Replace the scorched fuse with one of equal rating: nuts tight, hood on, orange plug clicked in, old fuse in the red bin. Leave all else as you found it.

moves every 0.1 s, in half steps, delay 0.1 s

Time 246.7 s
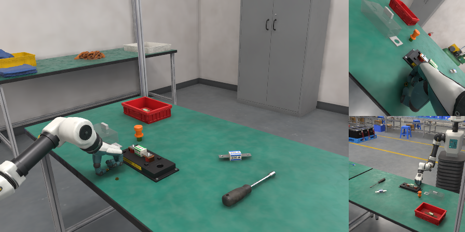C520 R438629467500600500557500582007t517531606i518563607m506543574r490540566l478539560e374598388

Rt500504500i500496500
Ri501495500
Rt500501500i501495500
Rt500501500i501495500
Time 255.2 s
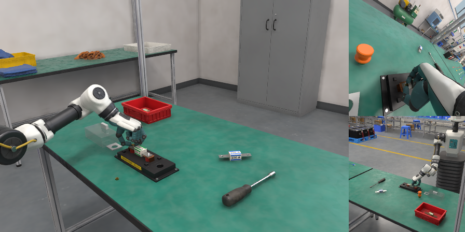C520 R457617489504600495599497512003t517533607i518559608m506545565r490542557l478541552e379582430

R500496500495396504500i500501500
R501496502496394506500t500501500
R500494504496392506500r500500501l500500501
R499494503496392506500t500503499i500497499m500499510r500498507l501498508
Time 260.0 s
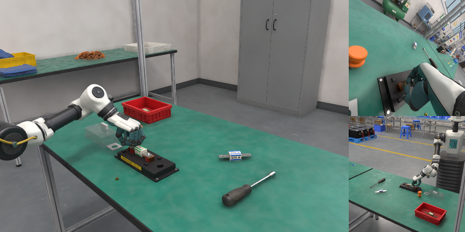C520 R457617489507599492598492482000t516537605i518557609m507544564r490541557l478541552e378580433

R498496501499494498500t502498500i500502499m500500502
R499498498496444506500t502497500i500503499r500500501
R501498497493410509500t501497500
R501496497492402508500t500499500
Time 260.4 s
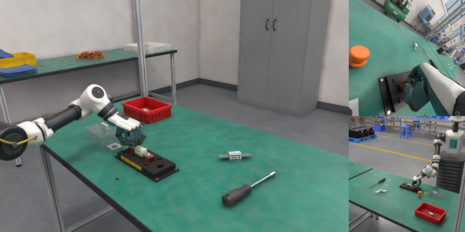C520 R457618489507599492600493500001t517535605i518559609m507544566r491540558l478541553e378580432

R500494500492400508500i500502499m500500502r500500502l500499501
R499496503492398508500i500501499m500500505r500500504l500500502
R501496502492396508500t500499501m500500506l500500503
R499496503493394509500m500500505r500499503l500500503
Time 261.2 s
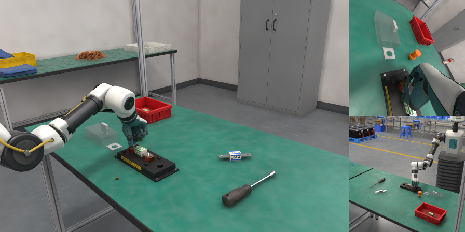C520 R458618489509599491500509600000t518535607i518558609m507543574r490540565l479539560e396581417

R496494502500476504500t500505496i501494496m500500498r500500498l500500498
Rt501511494i502491494m500500497r500500497
Rt501509495i501493495m500500497l501500497
R497496499500506500500t501508497i501493497m500500497r500500497
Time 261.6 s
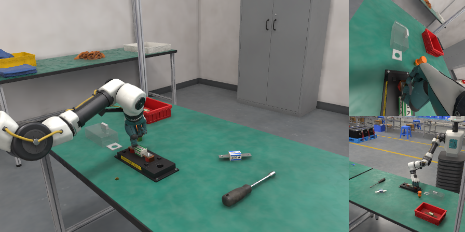C520 R458617490508599492480509598000t517535606i519556608m507543572r490540564l479540558e402575420

R497496497503540497500t502509496i502492496m500500497r500500497l501501498
R497496497506580493500t501505498i501495497m500500497l500500498
R496498495508602492500t501506497i501494496m500500497r500500497l500500498
R494498496509610490500t501507496i501492495m500500497l500500498
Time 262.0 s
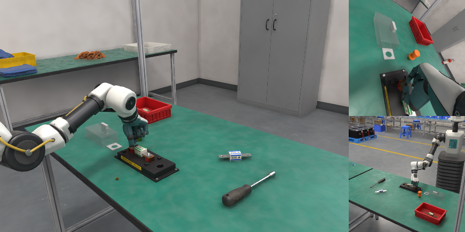C520 R458617489507599492519507598000t518536606i519556608m507543568r490540561l479540555e397581417

R495498498509608490500t501508496i502491494m500500497r500501497l500501498
R495498498507604491500t501509495i502489493m500500497l500501498
R493498499507604491500t502511494i503488492m500501498l500501498
R494498501507602491500m500501498r500501499l500501498
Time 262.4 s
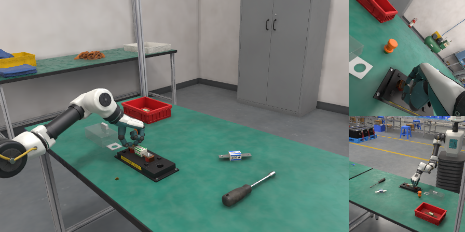C520 R458617489507599492584499554000t517536605i518557608m507544564r490541558l478541552e382586421

R494498501507602491500t502511495m500501499
R494498502507602491500r500501499
R494496502505586491500t501506498i502493496
R496496502501542493500t500501500i500499500r500499500
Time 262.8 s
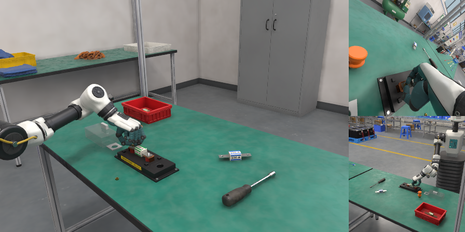C520 R457617488507599492598492482000t517537606i518557609m507545563r490542556l478542551e378580433

R496498502497492499500t501498500i500502500r500499501l500500501
R498498501495442504500t501497500i499503500
R499498498492410508500t500497500
R501496497491400508500t500500499
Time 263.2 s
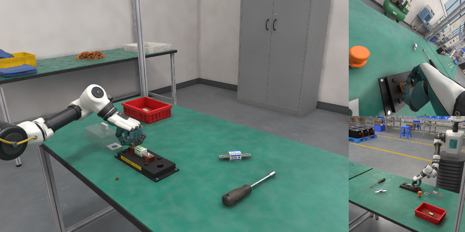C520 R457618489508599491600492500002t517535606i518559609m507545563r490541557l478542552e378580433

R502496499492400508500t500501500
R501496502493398509500i500501500m500499502r500500501l500499500
R501496502491396510500t500499501m500499505r500499503l501498502
R499496503491394510500i500501499m500500506r500500505l501499502
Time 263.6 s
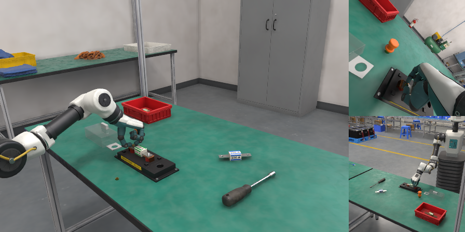C520 R457617489508599491572501570002t517535606i518560609m507544564r490541558l478541552e382586421

R499496503493392509500t500504500i501494499m499500509r500500508l501498507
R499496503493394509500t500504500
R499494503493400509500t500499500
R499494503495436509500t500501499i500499499m500500501
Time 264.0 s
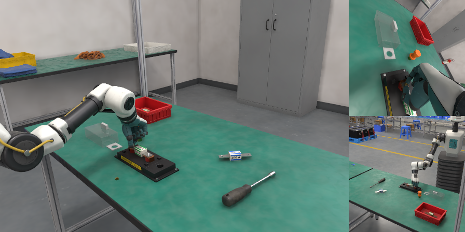C520 R458618490509599491500509600000t518535607i519557609m506543573r490540566l479539559e396581417

R498496501500482504500t501507496i501495496m500500498r500500497l500501499
R497498497504538498500t501508496i501494495m500500497l501500497
R496498495506582493500t501505498i501496498m500500497r500500497l501501497
R496498495508606492500m500500497r500500497
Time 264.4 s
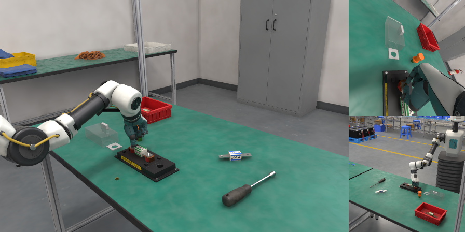C520 R458617490508599491501509600000t518536605i519556607m506544571r490540564l479539557e399578418

R494498496509612492500t501505498i501494497m500500497r500500497l500500498
R495498498509610490500t501507497i501493496m500500497r500500497l500500498
R493498499509608490500t501507497i501492495m500500497r500501498
R493498499509604490500t501508497i502491495l500501499
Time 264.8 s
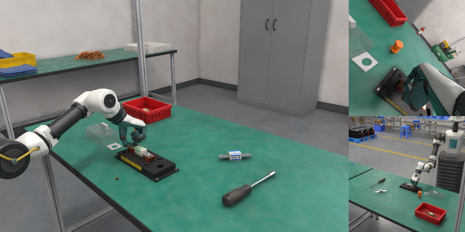C520 R458617489507599491573501568000t517536605i519557608m506544568r490540560l479540555e385586419

R494498501507602491500m500501498r499501498l500501499
R494498501506602489500t501509496i502490494l500501499
R493498503506604489500
R494498502505582491500t501505498i501494497
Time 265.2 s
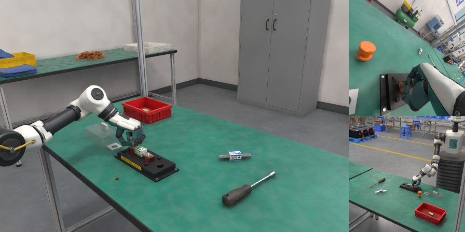C520 R457617488508599492600492499000t517537606i519557608m506545565r490541558l478541553e378583429

R496498502502540495500t501500500i501500500m500499501r501500501l500500501
R496498502497488499500t501497500i501502500
R498498501493438505500i500503500
R501498497491410508500t500499500
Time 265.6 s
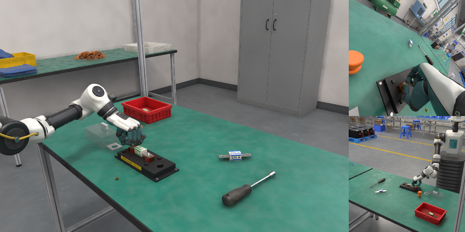C520 R457618489508599491598490485001t517535606i520558608m506544566r491541559l478541554e379578435

R501496497492400508500
R500494500493398509500i499501499m500500501r500500501l500499501
R501496502491398510500t500499500m500500503r499500502l501499502
R501496502491398510500i499501500m500500505l501499503
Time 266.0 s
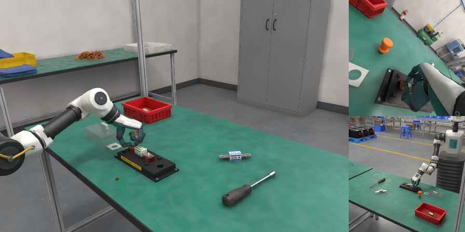C520 R457618489508599491583498556002t517535606i519560608m506544567r491541560l478540555e379586423

R499496503491392510500t500499501m500500505r499500503l501499503
R499494503491390510500t500504501i500495500m500500505r500499505l500499504
R499494503492392512500
R499494503494404511500t500499500i500495500
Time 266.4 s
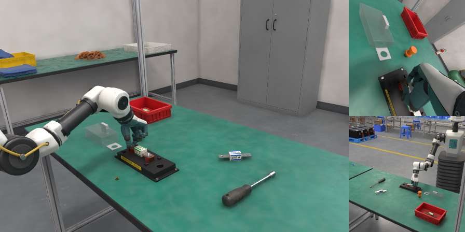C520 R458618489509599490517509598001t517535607i518558608m506543573r490540565l479539559e392583417

R499494503497440508500t500501499i500498499
Rt501503497i501497497m500500499r500500498l501501498
Rt501505498i501496498m500500497r500500497
R495496498500500500500i501497499l500500498
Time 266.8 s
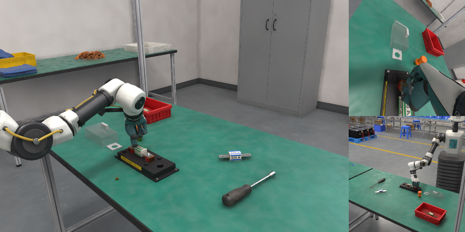C520 R458617490509599491480510597000t517535606i519556607m506543573r490540565l479539559e401575420

Rm500500497r500501498l500500498
R495498498500508500500t501505498i501495498m500500497r500501498l500500498
R497498497503544497500t501506497r500501498l500501498
R497498497506582493500i500494497m500501498r500500498l500501498
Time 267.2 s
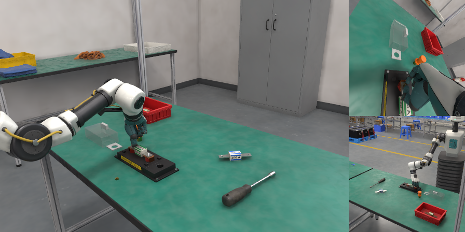C520 R458617490508599491486510599000t517536606i519556608m506543569r490541562l479539556e401575420

R496498495509604490500t501507496i501493496r500500498
R494498496511610489500t501508496m500500498
R494498496509608490500i501492495r500501498l500500499
R495498498509608490500
